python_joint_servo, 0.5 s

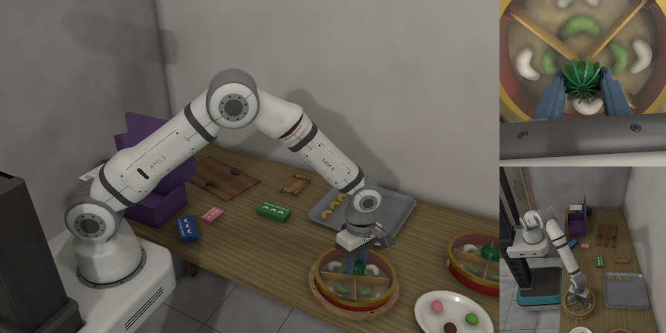R joints 57 47 90 0 43 58, 385 -505 65, 1 0 -100, -90 44 -1, 33. Torso joints 519. Base. Camera -420 -696 835, 74 45 -51, 50 -87 -4
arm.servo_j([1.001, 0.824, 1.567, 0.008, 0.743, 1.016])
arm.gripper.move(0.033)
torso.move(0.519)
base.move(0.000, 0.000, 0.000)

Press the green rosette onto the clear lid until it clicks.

arm.servo_j([1.001, 0.853, 1.560, 0.008, 0.722, 1.016])
arm.gripper.move(0.027)
